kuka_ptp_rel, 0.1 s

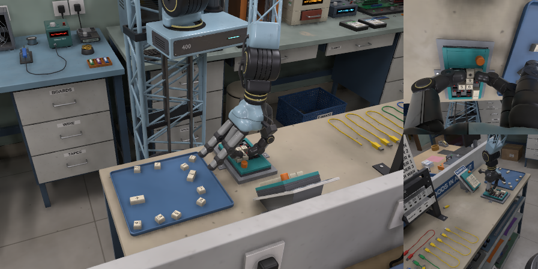R joints -9 41 -23 116 22 27 69, 630 -122 42, -1 -8 -100, -14 -99 8, 15, tips 0 -21 158, 30 119 162, 0 18 160, -30 121 160. Torso joints 564. Camera 1317 -691 686, -71 44 -55, 52 86 1

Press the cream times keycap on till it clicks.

PTP_REL {A1 0.01, A2 -0.21, A3 -0.11, A4 0.06, A5 -0.10, A6 0.16, A7 -0.04}
GRIP(15.7)
SET_ring({ring_x 0.0, ring_y 2.5, ring_z -1.4})
